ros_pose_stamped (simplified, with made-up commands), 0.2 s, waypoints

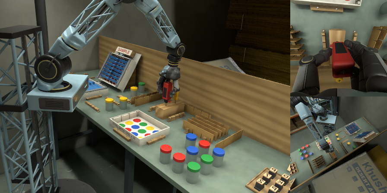R 652 248 161, -6 9 -99, -64 76 11, 37, tips 0 -29 175, 30 24 178, 0 30 178, -30 1 175. Base. Camera 480 -1136 672, 2 93 -37, 100 0 6
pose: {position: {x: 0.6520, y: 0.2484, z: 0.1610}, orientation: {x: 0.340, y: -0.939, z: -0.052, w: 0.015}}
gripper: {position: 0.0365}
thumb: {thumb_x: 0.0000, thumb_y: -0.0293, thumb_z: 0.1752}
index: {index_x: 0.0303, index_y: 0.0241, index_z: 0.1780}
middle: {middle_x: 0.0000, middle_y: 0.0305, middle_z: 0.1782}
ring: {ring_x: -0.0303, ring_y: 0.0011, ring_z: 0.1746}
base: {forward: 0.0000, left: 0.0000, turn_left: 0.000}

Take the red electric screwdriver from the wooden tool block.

pose: {position: {x: 0.6522, y: 0.2486, z: 0.1678}, orientation: {x: 0.340, y: -0.939, z: -0.052, w: 0.015}}
gripper: {position: 0.0215}
thumb: {thumb_x: 0.0000, thumb_y: -0.0113, thumb_z: 0.1692}
index: {index_x: 0.0303, index_y: 0.0111, index_z: 0.1740}
middle: {middle_x: 0.0000, middle_y: 0.0155, middle_z: 0.1742}
ring: {ring_x: -0.0303, ring_y: -0.0005, ring_z: 0.1737}
